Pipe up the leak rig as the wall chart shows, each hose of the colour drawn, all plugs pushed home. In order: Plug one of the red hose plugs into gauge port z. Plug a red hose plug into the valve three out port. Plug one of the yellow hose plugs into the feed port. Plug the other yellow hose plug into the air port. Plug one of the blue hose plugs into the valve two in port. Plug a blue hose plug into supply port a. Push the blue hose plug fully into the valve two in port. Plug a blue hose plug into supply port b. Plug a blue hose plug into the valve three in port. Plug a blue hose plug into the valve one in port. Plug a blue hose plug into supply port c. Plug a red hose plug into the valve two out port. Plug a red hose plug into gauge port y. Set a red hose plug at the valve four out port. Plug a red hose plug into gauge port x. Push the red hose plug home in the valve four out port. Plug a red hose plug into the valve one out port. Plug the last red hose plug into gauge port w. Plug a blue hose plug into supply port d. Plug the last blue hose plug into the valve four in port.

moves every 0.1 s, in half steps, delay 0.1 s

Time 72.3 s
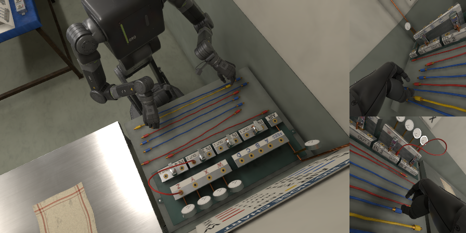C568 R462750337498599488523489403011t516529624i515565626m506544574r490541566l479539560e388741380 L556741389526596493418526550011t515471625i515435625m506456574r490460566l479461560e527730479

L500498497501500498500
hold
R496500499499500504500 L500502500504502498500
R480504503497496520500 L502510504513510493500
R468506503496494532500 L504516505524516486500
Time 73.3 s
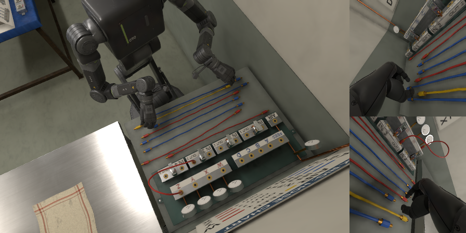C568 R451752338468593480533491406011t516529624i515565626m506544574r490541566l479539560e387741382 L557746392540591511432522570011t515471625i515435625m506456574r490460566l479461560e532727479

R462512503493492535500e493504525 L501522506528520484500
R462512503492492537500e490502525 L501520506528520484500
R462510503493494535500e491502528 L502520507527518485500
R468508503495494529500e493500532 L502520507527518485500
R479506501497496520500e495502529 L501520506525518487500
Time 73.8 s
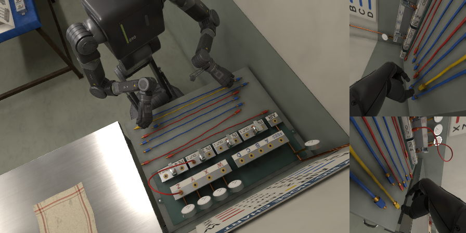C568 R440755338442576471541497409011t516529624i515565626m506544574r490541566l479539560e385742388 L558752394555580525447511584011t515471625i515435625m506456574r490460566l479461560e535725479

R489504501499498512500 L501516506521516489500
L500510503517512491500
L500506500
hold
hold
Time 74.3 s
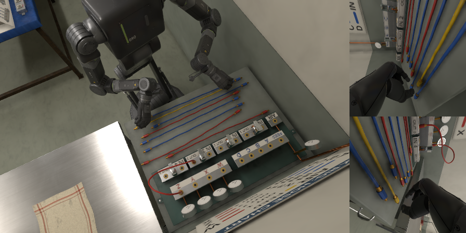C568 R437755339435569469543500410011t516529624i515565626m506544574r490541566l479539560e384742392 L559755396565569530458500591011t515471625i515435625m506456574r490460566l479461560e537724479

hold
L511504506t500494500i500503500
L523508510i500504500
L529510515500502500500t500494500
R500502497 L529510512t500495500i500504500
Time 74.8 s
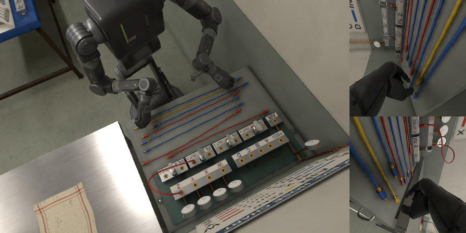C568 R437755339435570469543500410011t516529624i515565626m506544574r490541566l479539560e384742392 L562756397565570530458500591004t515467625i515438625m506456574r490460566l479461560e537723481

R500516497 L529512512t500495500i500504500
R500530497 L524512511t500495500i500504500
R500534497 L515520507t500495500i501504500
R500530497 L504526501t500495499i501504500
R498522499 L500524500i501504500
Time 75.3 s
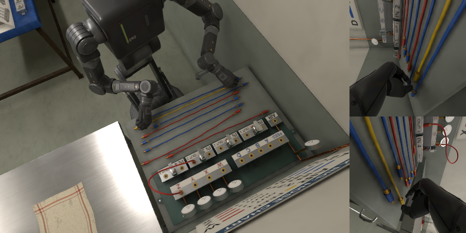C568 R437762338435569469543500410011t516529624i515565626m506544574r490541566l479539560e383742393 L568762400565570530459500591000t515459625i516444625m506456574r490460566l479461560e538720485

R498516499 L498516499t500498500i500505500
Lt500496500i500505499
Li501506499
Lt501495500
Ri500499499 Lt502489496i502513496m500500499r500500499l500500499
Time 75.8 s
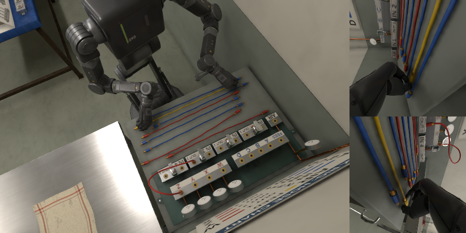C568 R437764338435570469543500410010t515529624i515565626m506544574r490541566l479539560e383742394 L567763400566569529459501591000t514458625i516446626m506456574r490460566l479461560e538721485

Rt500499500 Lt504475488i505527488m500500497r500500497l500500497
Lt507459478i509540475
Rt501499500 Lt506464482i507535479l501500499
L500500500t505483493i503516492m500500501r500500501l501500501
Lt506508499i499493499m500500502r500500502l500500502
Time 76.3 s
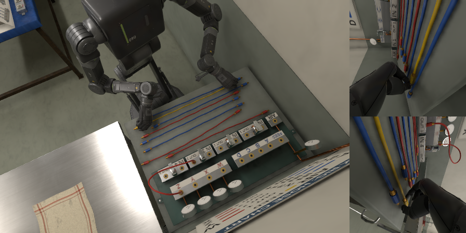C568 R437764338435570469543500410010t514529624i515564625m506544574r490541566l479539560e383742394 L568763400566569529459501591000t508451623i518456623m506456571r490460563l479461557e538721485

L498498499t507522502i497475504m500501503
Ri500501501 Lt506522504m500500502r500500502
Lt506519504m500500501l500500501
Li499491502
Lt502504500i499498500
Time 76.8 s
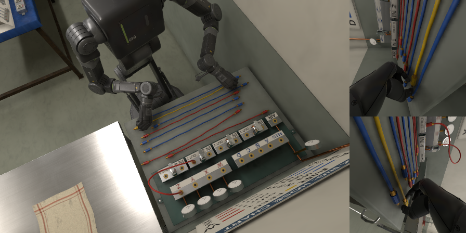C568 R437764338435570469543500410011t515529624i515564626m506544574r490541566l479539560e383742394 L567763400566570530459500591009t513470624i516436625m506456574r490460566l479461559e538721485

L494498495t503502500i499500500
L483498489
L473500486
L470500487e494510485
L471500485t503500501
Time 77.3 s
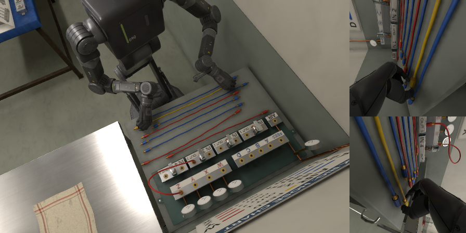C568 R437764338435570469543500410011t515529624i515565626m506544574r490541566l479539560e383742394 L564763399565570529459500591012t514472624i515435625m506456574r490460566l479461560e537722484

L471500485
Ri499501500 L476500489
L488500493t503499500
Lt503498500
L500500497
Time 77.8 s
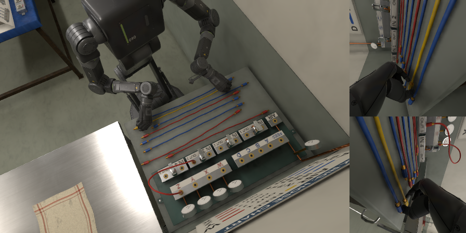C568 R437764338435570469543500410011t515529624i515565626m506544574r490541566l479539560e383742394 L558763396566569530459500591012t515473625i515435625m506456574r490460566l479461560e535725480

Ri500500499
L498490499
Rt501500501 L498470499t502499499
Rt502500501 L499456502500498500500t500500499
Ri500500501 L495460504500492500500t498500500
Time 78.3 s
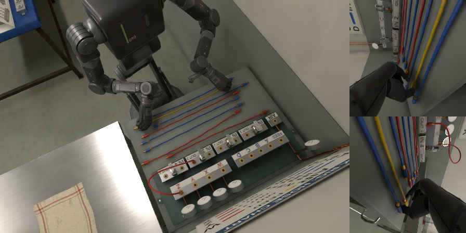C568 R437764338435570469543500410011t515529625i515565625m506544575r490541566l479539560e383742394 L558760396565570529459500591010t517471624i515435625m506456574r490460566l479461560e535725480

Rt502500500 L494474505500490500500
hold
L498496499
hold
hold
Rt502500499i500500499
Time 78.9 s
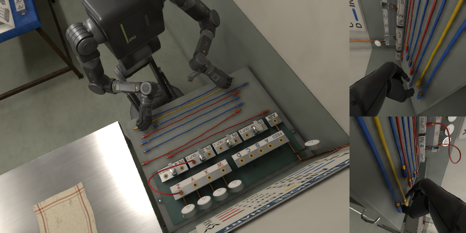C568 R437764338435570469543500410011t515529625i515565626m506544574r490541566l479539560e383742394 L557755397564570532454500589010t515471625i515435625m506456574r490460566l479461560e535725479

hold
L501498496
hold
Rt501504499i500497499m500500499l500500499
Rt501509498i501492498m500500497r500500497l500500497 L500500500
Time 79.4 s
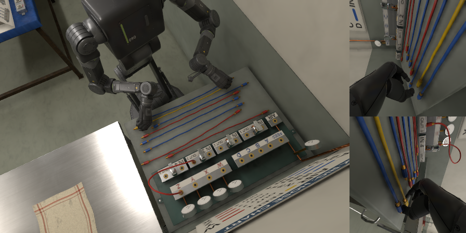C568 R437764338435570469543500410011t515528624i515565625m506544574r490541566l479539560e383742394 L557755397564570532454500589010t515471625i515435625m506456574r490460566l479461560e535725478

Rt501510498i501492498l501500497
Rt501509498i501492498m500500497r500500497
Rt500503499i500497499m500500497r500500497l501501498
Rt500499501i500501501m500500497l500500498
Rt500498501i500503501m500500497r500500497l500500498
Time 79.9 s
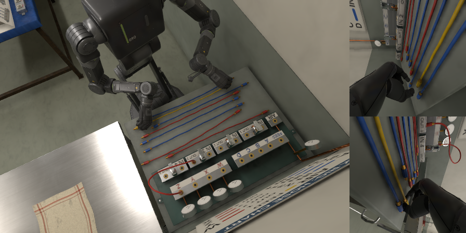C568 R437764338435570469543500410003t515534623i516559624m507544570r490541562l479540556e383742394 L557755397564570532454500589010t515471625i515435625m506456574r490460566l479461560e535725479

Rt501500500i500501500m500500497r500501498l500501498 L503500500t500495500i500503500
Rt500502500i500499500m500500499l500501499 L514504505t500494500i501504500
Rt501500500i499500500 L524510511t500494500i501504500
Rm500500501r500500501l500500501 L529512515500498500500t499495500i500504500
Rt500499500m500500502r500500502l500499502 L528510516t500495500i500504500
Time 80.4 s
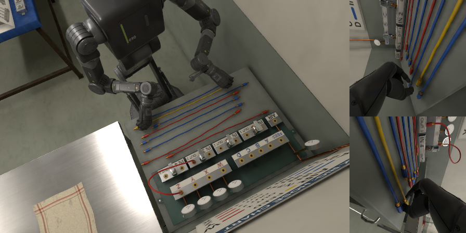C568 R437764338435570469543500410004t515533624i516561624m507544567r490541560l479541554e383742394 L560756398564570533454500589003t515466625i516439625m506456574r490460566l479461560e536724480

Rt500498500i500502500m500500502 L526510515500498500500t500495499i500504500
Ri500502501m500500503r500500502l500499502 L523514513t500494499i500505500
Rt500497501 L514522505t500496500i501505500
Rt500499500r500499502l501500502 L504526501t500497500i501505500e500500500
Rt500498501i499503501m499500502r499500502l500500502 L500522497
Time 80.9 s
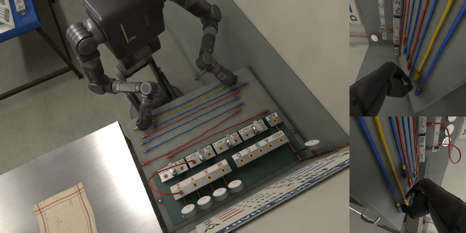C568 R437764338435570469543500410007t515531624i516563625m507544570r490541562l478539557e383742394 L566760402563570533453500588000t515458624i516445626m506456574r490460566l479461560e537722485

Ri499503500l500500502 L500514497t501486495i502514495m500500498r500500498l500500499
Rm500500502r500500502l500500502 Li502515494m500500497r500500497l501500497
Rm500500502 Lt501495498i501505498m500500497
Lt501496499m500500497r500500497l501499497
Lt501497499i501504499m500500497r500500497l500500498
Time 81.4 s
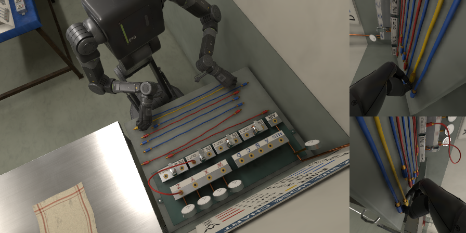C568 R437764338435570469543500410011t514529625i515565625m506544573r490541565l478539559e383742394 L566763402564570533453501588000t515457624i516447626m506456572r490460564l479461557e537722484

Ri500499500 Li501504499
L498502499t500502499i500499499m500500501r500500501l500500501
Rt501499499 L498500499t500510500i499492500m500500504l500500502
Lt500514500i499488500m500500505r500500502l500500504
Li499488500r500500502l500501503
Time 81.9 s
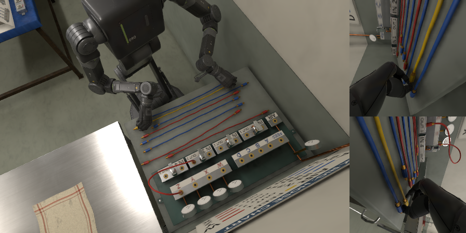C568 R437764338435570469543500410010t514529624i515565625m506544574r490541565l479539560e383742394 L566763402564570533453501588000t515460624i516445625m506456571r490460563l479460556e537722484

Rt501499500 Li499491500r500500502l500500502
Lt500502500r500500502
Li499500500
Rt501500501 L497498498i500502500
L486498492
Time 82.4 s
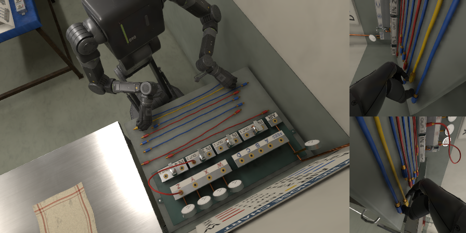C568 R437764338435570469543500410011t515528624i515565625m506544574r490541565l479539560e383742394 L566764402563570533453500588012t515472624i515433625m506456574r490460565l478461560e537722484

L475498486
L471500482
L471500482t501498500i500502500
L471498482t501493499i501506499m500500499r500500499l500500499
L474498485t501492498i501508498m500500497r500500497l501500497
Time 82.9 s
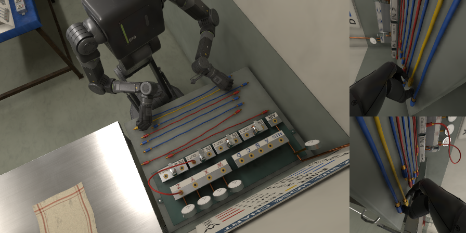C568 R437764338435570469543500410011t515529624i515565625m506544574r490541565l479539560e383742394 L560764399564570533453501588010t515471624i515435625m506456574r490460566l478461560e534725481

L485500491t500502500i499499500m500500499r500500499l501500500
Li499496501m500500502r500500502
Lt500506501i499495501m500500502r500500502l500500502
Lt500504501i500498500
Rt501504500i500497500 Lt500497501i500504500
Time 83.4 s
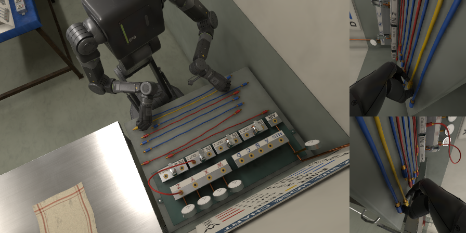C568 R437764338435570469543500410011t515529624i515565625m506544574r490541565l479539560e383742394 L557764397564570533453500588011t514472624i515435625m507456574r491460566l479461560e533727479

Rt500505500i500496500 L497498498t501495500
Rt500506500i500495500 Lt501494500i501505500
Rt501506500i501495500 L497500498t501494500i501505500
Rt501505500i501495500 Lt500495500i500505500
Rt500502499i500497499 Lt500498499i500503499
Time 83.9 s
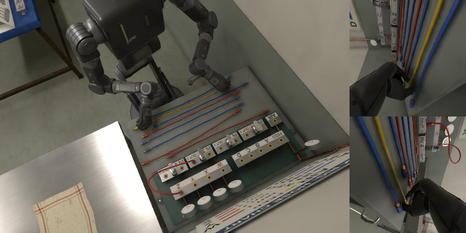C568 R437764338435570469543500410003t515534625i515561626m506544574r490541565l479539560e383742394 L557763397564570533453501588003t515466625i516440626m507456574r491460566l479461560e533727479

Rt501511496i502488496m500500499r500500499l500500499 Lt501489496i502512496m500500498r500500499l500500498
Rt502520492i504479492m500500497r500500497l501500497 Lt503480492i504520491m500500497r500500497
Rt503524490i505476489 Lt502482493i503518492m500500497l501500497
Rt503524490i504475489m500500497r500500497l501501497 Lt503481492i504520491m500500497r500500497
Rt503523491m500500497r500500497l501500498 Lt503480492i504521491m500500497r500500497l501500498
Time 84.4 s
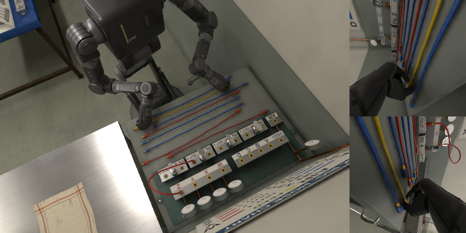C568 R437764338435570469543500410000t515537624i516559625m506544571r490541563l479539557e383742394 L557764397564570533453501588001t515465624i516442625m507456571r491460563l479461557e532727479

Rt503522491i504477490m500500497l500500498 L498500499502500501500t502485495i502515494m500500497l500500498
Rt503523490i503476489m500500497r500500497l500500498 Lt503483494i496516493m500500497r499500497l500500498
R503498500502500497500m500500497l500500498 L497506500501500506500t505481493i494516493m500500497l500500498
R504490501506500492500t505523491m500500497r500501497l500501498 L502488497497500508500t507478491i501521490m500500497r500499497l500499498
R503472500508500486500 L500470497493500515500t505486495i502516494m500500497l500499498
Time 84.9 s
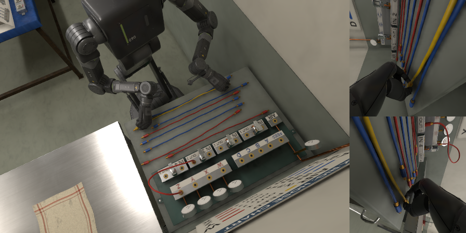C568 R437763338436571469543500410000t513537624i519559626m506544567r490540559l479540554e383742394 L557763397562571533453500588000t512465624i517442625m507456566r490460559l479460554e533727479

R502456501510500480500t506515495i500482493m500500497l500501498 L497456498490500520500t503491497i501511496m500500497r500499498l500499498
R502448501511500476500t506509497i499489496r499501498 L498448499487500523500t502491497m500499498r499499499l500499498
R503448500511500476500m500501498 L498446499489500524500e523478510
R501460498507500481500t503511496r499501499l500501499 L498460499491500518500t501489497r500498499l500499499e519482505
Rr500501499 L500480497
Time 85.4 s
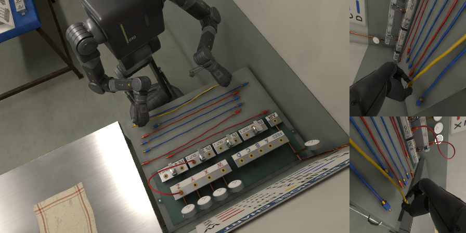C568 R438752339451584476543500410002t517535624i516559625m506545563r490542556l478541551e383742394 L556752396548584526453500588002t512466624i516442625m507455563r490459557l478459551e536723481

Rt501513496i502488496r500501500 Lt500490497
Rt500511496i501490496
hold
hold
Ri502489497
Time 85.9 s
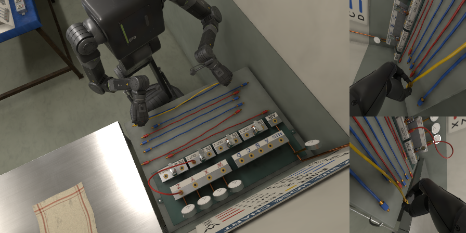C568 R438751339452585477543500410002t516535624i516559625m506545563r490543556l478542551e383742394 L556751396547585525453500588002t509466623i516442625m507455563r490457556l478458551e538722482

R500500497
hold
hold
hold
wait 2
L500524500507500488500
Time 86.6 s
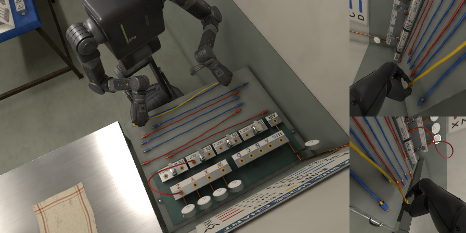C568 R438751339452585477543500410002t516536624i516560626m506545563r490543556l478542551e383742394 L556751396547585525453500588002t509466623i516442625m507455563r490457556l478458551e538722482

L501550498513500477500
L501562498515500471500t502489497i502512496
L501556498515500471500t502490497i502511496
L500536500509500482500
Rt500510497 L500512500503500492500
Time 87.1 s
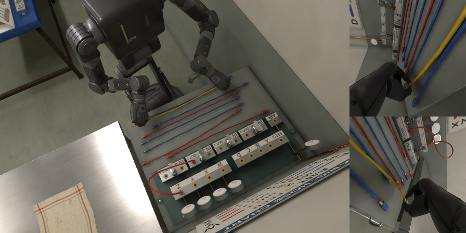C568 R438751339452585477543500410002t516536624i516560626m506545563r490543556l478542551e383742394 L557762397561572533453500588002t509466623i516443625m507455563r490457556l478458551e533726479

L500500500
hold
hold
Lt501492498i501508497
Lt500497499i500503499
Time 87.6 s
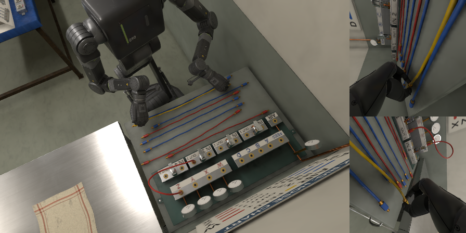C568 R438751339452585477543499410002t516535624i516559626m506545563r490543556l478542551e383742394 L557763397563570534453500588002t509466623i516443625m507455563r490457556l478458551e532727478

Lt500501500i500499500
Lt500501500i500499500
Lt500502500i500498500
Lt500502500i500498500
Lt501503500i500497500
